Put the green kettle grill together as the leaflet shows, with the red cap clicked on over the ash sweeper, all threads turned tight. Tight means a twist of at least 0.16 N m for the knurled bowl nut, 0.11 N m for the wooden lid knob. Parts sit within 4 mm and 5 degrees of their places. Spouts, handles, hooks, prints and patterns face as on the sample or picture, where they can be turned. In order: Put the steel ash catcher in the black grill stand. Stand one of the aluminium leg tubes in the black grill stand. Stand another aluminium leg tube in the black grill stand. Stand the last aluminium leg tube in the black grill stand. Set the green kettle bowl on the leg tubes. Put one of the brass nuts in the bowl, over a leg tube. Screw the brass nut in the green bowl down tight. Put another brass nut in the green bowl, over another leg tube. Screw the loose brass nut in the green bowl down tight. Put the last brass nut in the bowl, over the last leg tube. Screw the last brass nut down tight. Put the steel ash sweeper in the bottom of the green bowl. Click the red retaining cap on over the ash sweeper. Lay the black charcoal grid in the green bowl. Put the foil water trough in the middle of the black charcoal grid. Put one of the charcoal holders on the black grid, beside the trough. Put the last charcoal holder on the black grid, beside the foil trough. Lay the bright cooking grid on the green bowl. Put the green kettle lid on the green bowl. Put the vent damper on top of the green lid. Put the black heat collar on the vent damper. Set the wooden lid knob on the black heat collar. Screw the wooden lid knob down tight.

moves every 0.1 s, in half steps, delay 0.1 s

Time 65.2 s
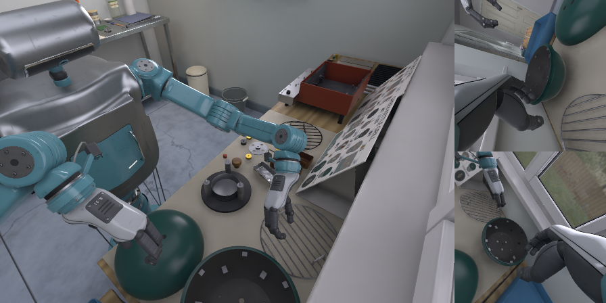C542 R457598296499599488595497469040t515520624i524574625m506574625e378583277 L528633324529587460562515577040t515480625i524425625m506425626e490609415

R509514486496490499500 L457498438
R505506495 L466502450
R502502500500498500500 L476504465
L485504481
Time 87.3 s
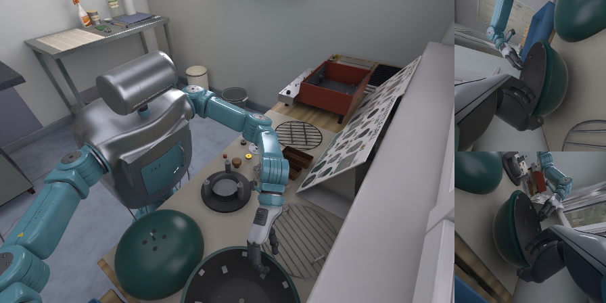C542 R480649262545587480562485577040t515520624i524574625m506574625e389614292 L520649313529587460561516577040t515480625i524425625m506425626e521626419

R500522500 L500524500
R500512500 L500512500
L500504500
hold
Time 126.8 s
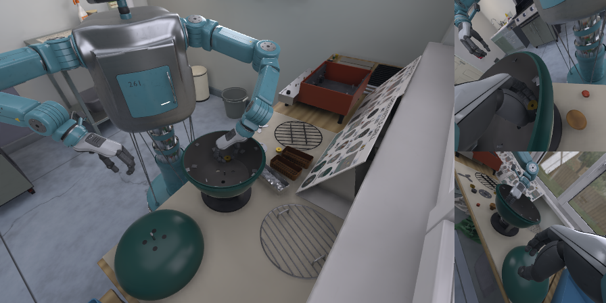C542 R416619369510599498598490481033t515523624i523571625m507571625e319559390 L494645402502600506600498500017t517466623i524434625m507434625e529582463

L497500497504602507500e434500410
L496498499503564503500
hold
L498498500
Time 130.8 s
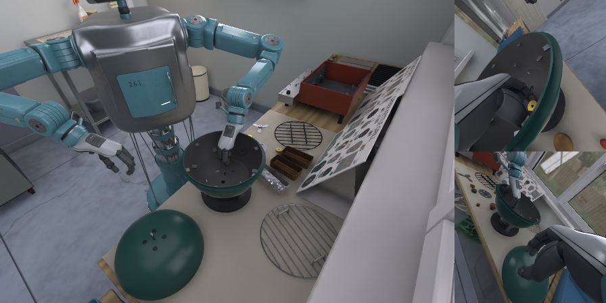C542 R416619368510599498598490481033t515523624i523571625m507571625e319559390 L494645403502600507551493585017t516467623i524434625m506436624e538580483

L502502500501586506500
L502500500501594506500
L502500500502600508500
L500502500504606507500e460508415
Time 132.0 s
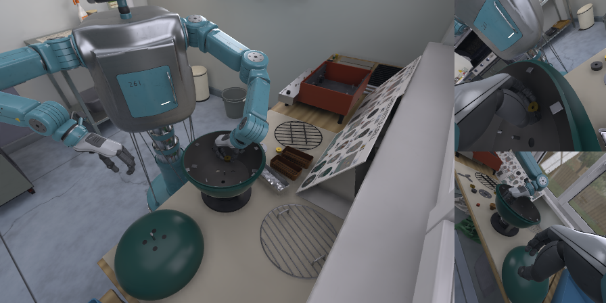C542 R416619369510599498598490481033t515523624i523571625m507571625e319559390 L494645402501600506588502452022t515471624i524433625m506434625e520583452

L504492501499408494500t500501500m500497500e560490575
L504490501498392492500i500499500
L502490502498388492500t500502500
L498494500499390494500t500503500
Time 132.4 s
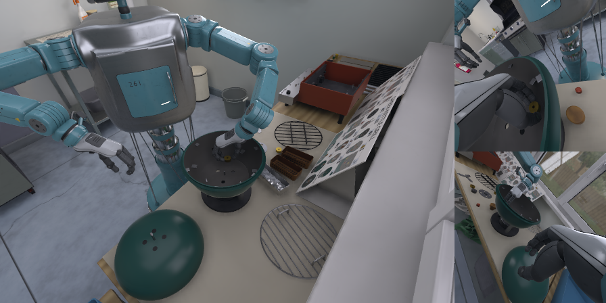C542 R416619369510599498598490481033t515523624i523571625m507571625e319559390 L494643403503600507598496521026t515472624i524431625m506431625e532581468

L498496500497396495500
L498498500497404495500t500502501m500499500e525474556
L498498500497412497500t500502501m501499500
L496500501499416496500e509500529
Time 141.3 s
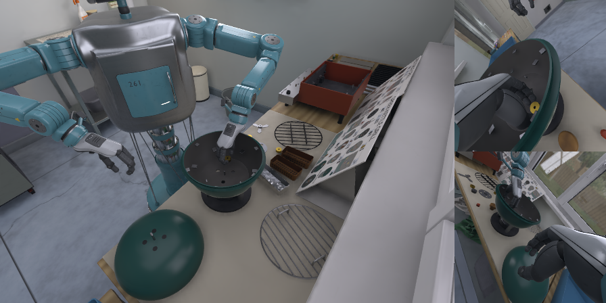C542 R416619369510599498598490481033t515523624i523571625m507571625e319559390 L493643403502600508545493589030t515475624i524430626m506430625e537581483

L500506498498398492500t501501500
L500508498496390493500t501496500i500505499m500503500
L500510498496386493500i500506499m500504500
L502510498498398492500i500506500
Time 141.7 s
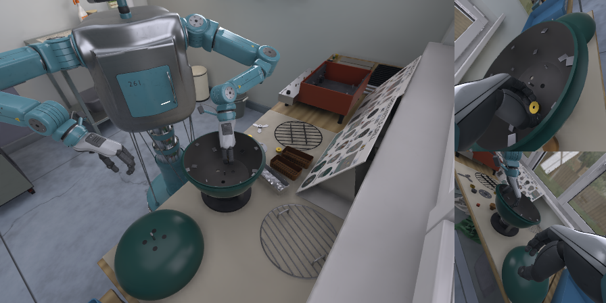C542 R416619369510599498598490481033t515523624i523571625m507571625e319559390 L493644403500600507466494594027t515474624i524432625m506432625e531594477

L502506500501432494500t500496500m500504500
L502502502501468496500t500498500i500499500m501500500
L500500502502496498500t500492498i499502499m500503499
L500502502502522500500t501487496i499506498m500506498e515484511
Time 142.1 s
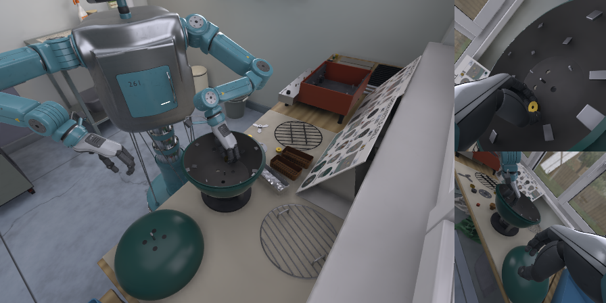C542 R416619368510599498598490481033t515523624i523571625m507571625e319559390 L493645402500600506431496572021t515471624i524435626m506434625e526599471

L500502502501562504500t501487496i499507498m499506498
L501502504502596508500t501485495i499509497m500508497
L501500504502610508500t501484495i499510497m500509497
L501502504502610508500
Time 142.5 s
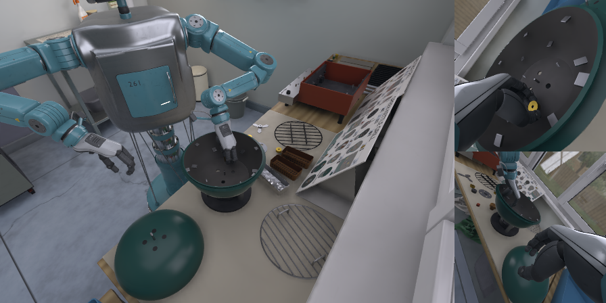C542 R416619369510599498598490481033t515523624i523571625m507571625e319559390 L493645403501600507473493596017t516468623i524436625m506435625e534591482

L501502504502602508500t500485495e522454524
L503500503502594508500
L502500502502590508500
L502502502502590508500t501487496i498509498m500508497
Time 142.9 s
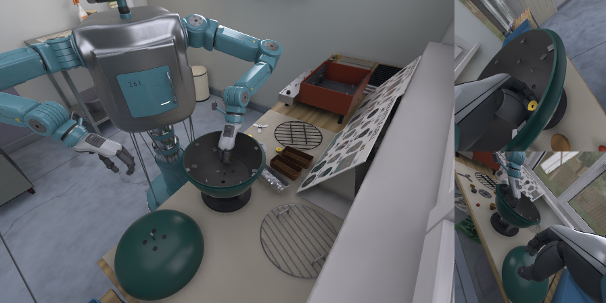C542 R416619368510599498598490481033t515523624i523571625m507571625e319559390 L494645403502600507535492593017t516467623i525436625m506435625e537585484

L502500500502594508500
L502500500502602508500
L502500500500608508500t501489497i498508498m500507498
L502500500500612508500t500490497
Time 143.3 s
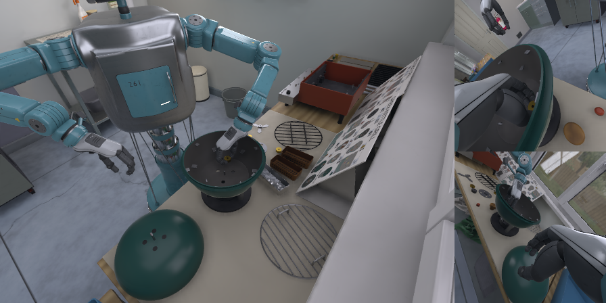C542 R416619369510599498598490481033t515523624i523571625m507571625e319559390 L494645403502600507591496542017t516467624i524436625m506435625e532586473

L500500500502612508500e447500403
L498500500501612506500t500491498i499507498m500507498
L496500501501598506500t501492498m500506498e444484414
L498500500501558504500t501494498i499505498m500504498
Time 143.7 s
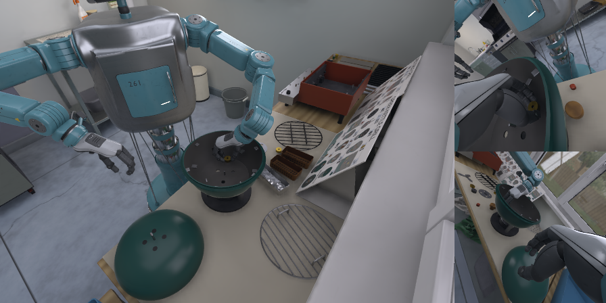C542 R416619368510599498598490481033t515523624i523571625m507571625e319559389 L494645402501600506594501465017t515469624i524436625m506436625e521586454

Li499503499m500503499
L498500502500504498500t500495499i499502499m500502499
Lt500493498i499503499m500503499
Lt500490498i499505499m500504499
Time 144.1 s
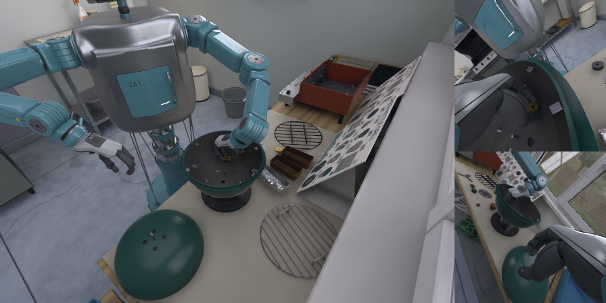C542 R416619369510599498598490481033t515523624i523571625m507571625e319559390 L494645402501600506586502449018t516469624i524436625m506436625e519585452

L500500500t500489497m500504498
L500500500500504502500t500495499i500502499m500502499
L498500502500510502500t500501500i500499500m500499500
L498500502500506500500t500502500m500499500
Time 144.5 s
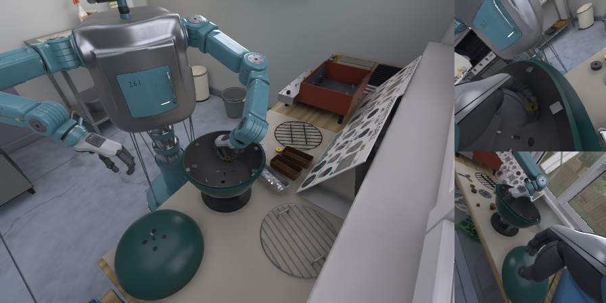C542 R416619369510599498598490481033t515523624i523571625m507571625e319559390 L494645402501600506584502447019t516470624i524436625m506435625e519585451

L498500500500494500500t500502500i500498500m500498500
L500498500500458498500t500502500i500497500m500497500
L504494499501420494500t500503500i500496500m500496500
L506490501501396494500m500498500e563496586
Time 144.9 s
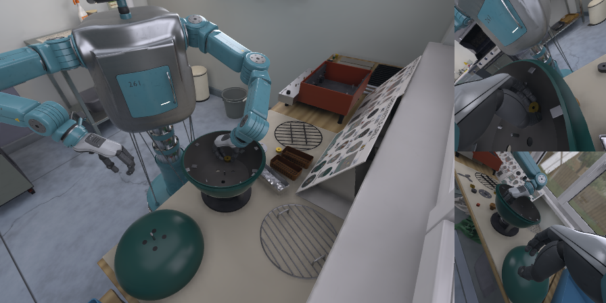C542 R416619368510599498598490481033t515523624i523571625m507571625e319559390 L494644402502600506596500472025t516473624i524433625m506432625e524586457

L503488503499390494500t500503500i500498500m500499500e561488597
L498492502499390494500i500498500m500499500e552486595
L498496500496390493500
L498500500497396495500
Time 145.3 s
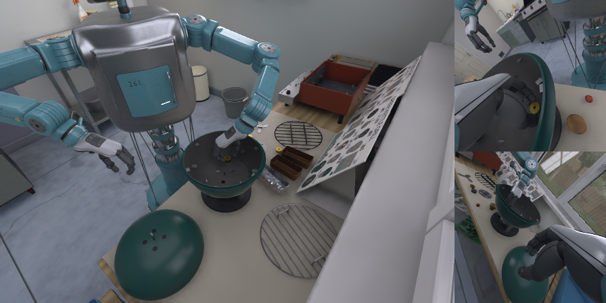C542 R416619369510599498598490481033t515523624i523571625m507571625e319559390 L494643403503600507587494549030t515476624i524431625m506431625e535583476

L498498500497404497500
L496500501499408496500e506510537
L496500501499408496500e494542528
L498500500499404494500e483564516
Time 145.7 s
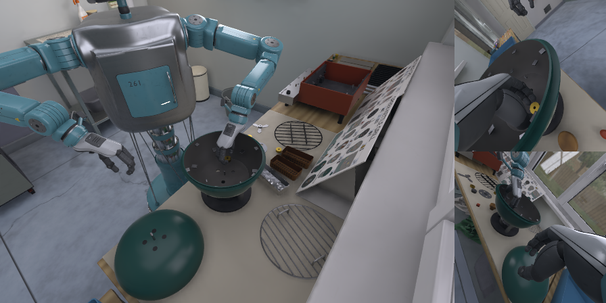C542 R416619369510599498598490481033t515523624i523571625m507571625e319559390 L493643403502600507545493589030t515476624i524430625m506430625e537582483

L500504498499398494500
L500508498498392492500t500498500i500502500m500501500
L500510500498388490500t500495500i500504500m500504500
L500510500498392492500i500504500
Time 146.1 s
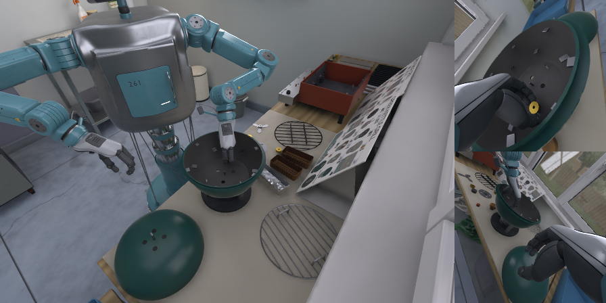C542 R416619369510599498598490481033t515523624i523571625m507571625e319559390 L493644403500600507473493596029t515475624i524431625m506431625e533594482

L500506498499422494500t500496500i500504500m500504500
L502504500501458496500t500501500i500499500m500499500
L502502500502490498500t500496499i500501500m500501500
L502502500500512500500t501489496i499505498m500505498
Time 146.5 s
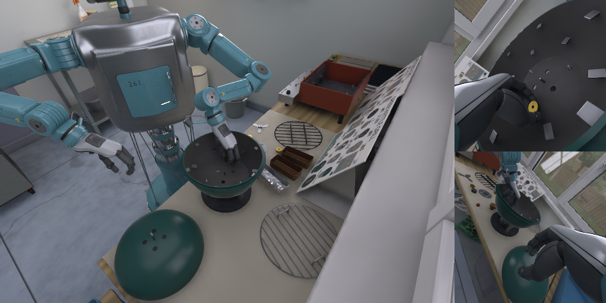C542 R416619369510599498598490481033t515523624i523571625m507571625e319559390 L493645403500600507433495574023t515471624i524434625m506434625e525602473

L500500502500550502500t502481494i499510497m500509497
L501500504501586504500
L501500504501608506500t501483495
L501500504502612508500
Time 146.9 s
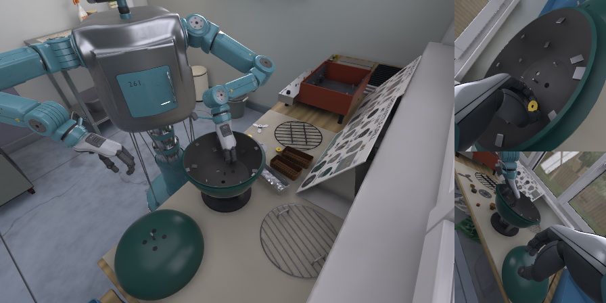C542 R416619369510599498598490481033t515523624i523571625m507571625e319559390 L493645403501600507469494595018t516468623i524435625m506436624e530598479

L501500504502608508500e529448526
L500500502502602508500t500485495e523438501
L502500502502596508500e512450479
L502500502502592508500
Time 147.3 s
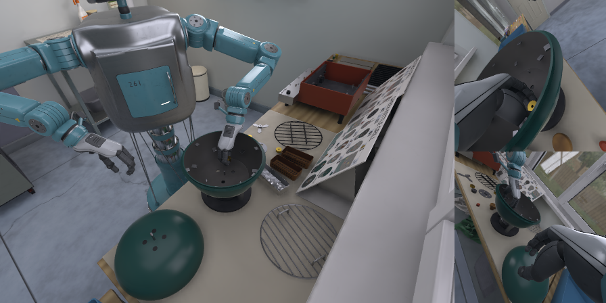C542 R416619368510599498598490481033t515523624i523571625m507571625e319559390 L494645403502600507550493586018t515468623i524435625m506435625e536585484

L502500500502592508500
L502500500502600508500
L502500500502608508500
L500500498502612508500
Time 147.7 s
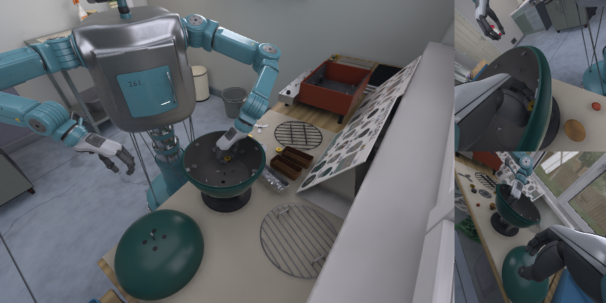C542 R416619369510599498598490481033t515523624i523571625m507571625e319559390 L494645403502600507594496533018t515468623i524435625m506435625e532587473

L500500498502612508500e447500401
L498500498502612508500
L496498501501604506500t501489497i499506499m500506498
L494498501501572504500t500497499i500502499m500502499
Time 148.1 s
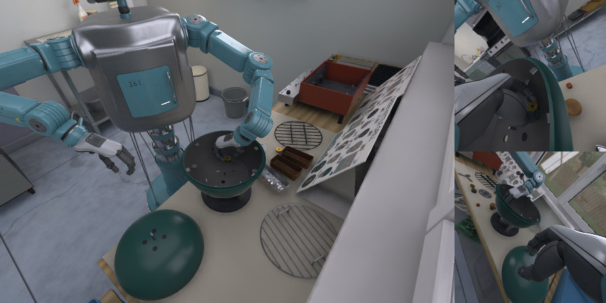C542 R416619368510600498598490481033t515523624i523571625m507571625e319559389 L494645402501600506590502457018t515468624i524436625m506435625e520587454

L495500503500534500500t500500499i500499500m500499500
L497500503500506498500t500500499i500498500m500497500
L498500502500482498500t500500499i500496500m500496500
L502496500499442496500i500496500m500496500e539500544
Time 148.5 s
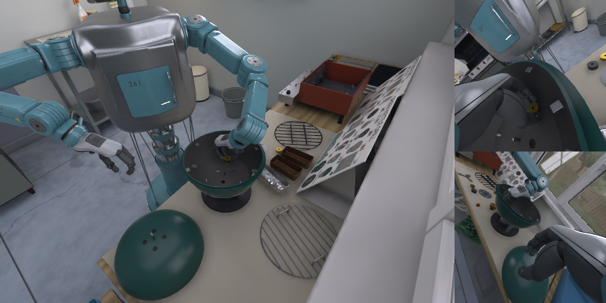C542 R416619369510599498598490481033t515523624i523571625m507571625e319559390 L493645402501600506585502448024t515473624i524434625m506433624e518587452

L504492501498408492500t500499500i500498500m500498500
L505490503498392492500t500499500
L502490502499388494500t500502501e559492597
L500494500499386494500t500503501i500499501m500499501
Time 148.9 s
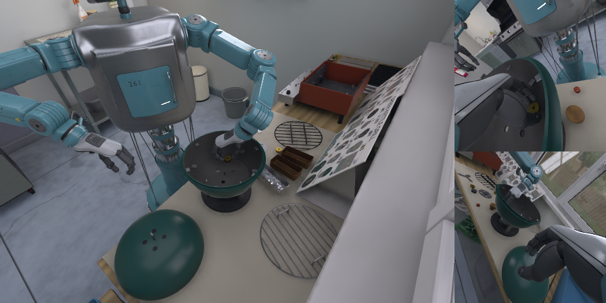C542 R416619369510599498598490481033t515523624i523571625m507571625e319559390 L494643403502600507599497516025t515472624i524432625m506431624e530586468

L500498500499388494500t500503501
L498498500497398495500t500503500
L498498500497406495500t500502500i500499500
L494500501499408494500e506512536
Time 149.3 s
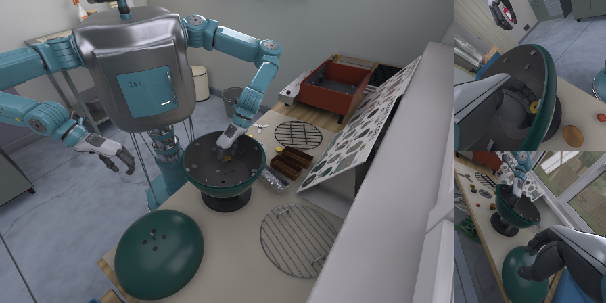C542 R416619369510599498598490481033t515523624i523571625m507571625e319559390 L494643403502600507561493579030t515476624i524431626m506430625e537583482

L494500501499406494500e491546525
L498500500497402495500
L500506498497394495500e474554485
L498508498498390492500t500496500i500505500m500505500
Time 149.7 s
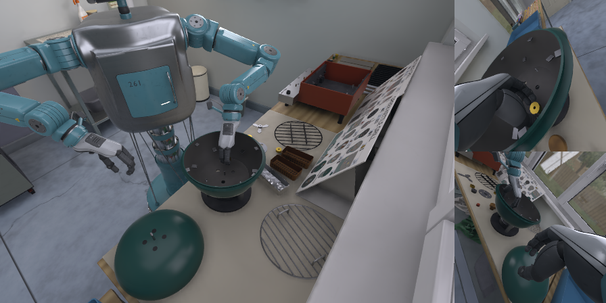C542 R416619369510599498598490481033t515523624i523571625m507571625e319559390 L493643403501600508496492600030t515476624i524430626m506430625e534593484

L500510500498386492500i500506500
L502508500498400492500i500506500m500505500
L502506500499436494500t501500500i500501500m500501500
L502504500501472496500t501496499i499502499m500503499
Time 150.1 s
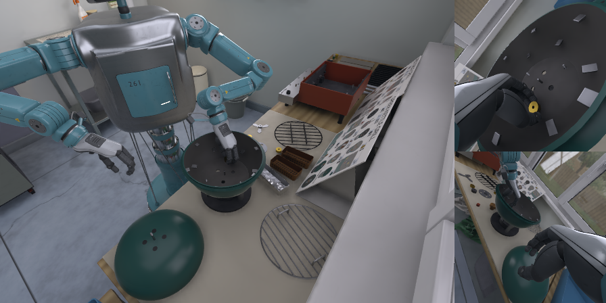C542 R416619368510599498598490481033t515523624i523571625m507571625e319559390 L493645402500600506435496576022t515472624i524435626m507434626e525602474

L500502502502498498500t501489497i499505498m500506497
L500502502502526502500t501485496i499508498m499507497
L501502504503566503500t501490497i499506498m499505498e539466544
L499500504501598506500t500489497i499508498m500506498
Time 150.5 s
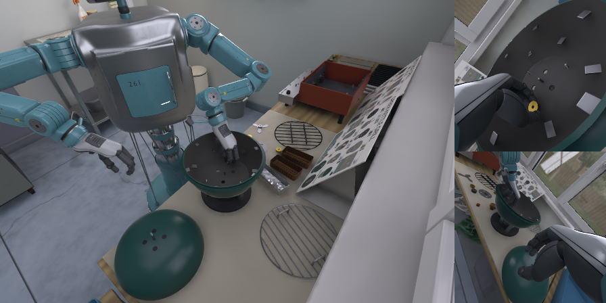C542 R416619368510599498598490481033t515523624i523571625m507571625e319559390 L493645403501600507443495582017t516469623i524436625m506436624e525602475

L501500506502610508500t500488497i498508498m500507498
L501500504502610510500t500486496i498510497m500508497
L501502504502606508500i498511497e527446519
L501502504502600508500t500488496i498511497e521440493
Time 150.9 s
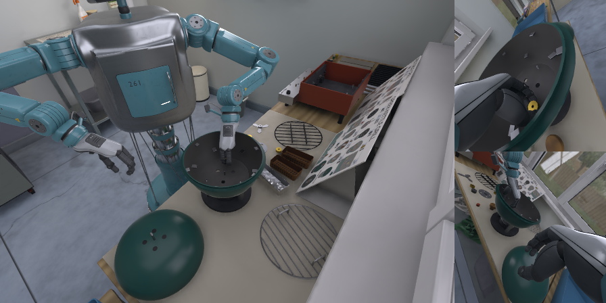C542 R416619368510599498598490481033t515523624i523571625m507571625e319559390 L493645403502600507525493597017t516467623i524436625m506436625e535590485

L502502502502594508500i499510497
L504500501502592508500t500489496i499509497
L502500502502596508500m500507498
L502500500502604508500t500490497
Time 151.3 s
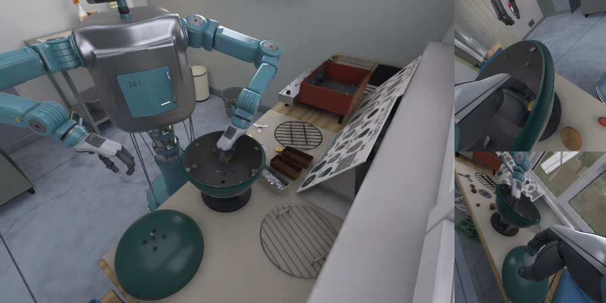C542 R416619369510599498598490481033t515523624i523571625m507571625e319559390 L494645403502600507580494560016t516468623i525436625m506436625e535586479

L502500500502610508500i498508498
L502500498502612508500t500489497e452502406
L500500498502612508500
L498500500501612506500
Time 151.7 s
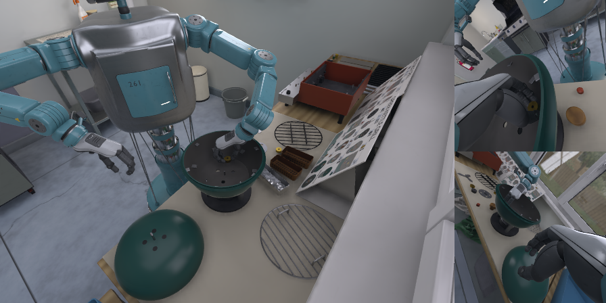C542 R416619369510599498598490481033t515523624i523571625m507571625e319559390 L494645402501600506599500485017t516468623i524436625m505436625e525587460

L496500501501588506500
L498500500500544502500t500490497i499507498m501505498
L498500500500512500500t500490497i499506498
L498500502500502500500t499491497
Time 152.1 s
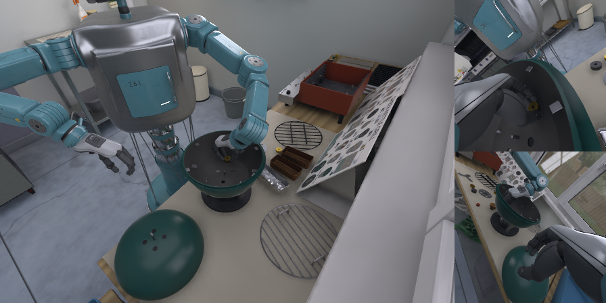C542 R416619369510599498598490481033t515523624i523571625m507571625e319559390 L494645402501600506585502448017t516469624i524437625m506437625e518587451

Lt499493498i499504499m500503499
Lt499494498i499503499
L498500500500506500500t500498500i500501500m500501500
L498500500500510500500t501500500i500499500m500499500
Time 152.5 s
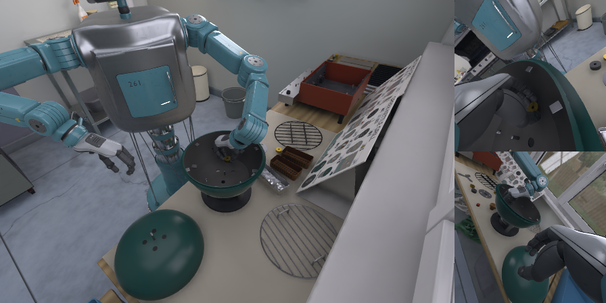C542 R416619369510599498598490481033t515523624i523571625m507571625e319559390 L494645402501600506584502446018t515470624i524437625m506436625e518587451

L498500500500502500500t500501500
L500500502500486500500t500501500i500498500m500497500
L502496502499448496500t500501500i500497500m500497500e536498539
L504492501499412494500t500503500i500496500m500496500
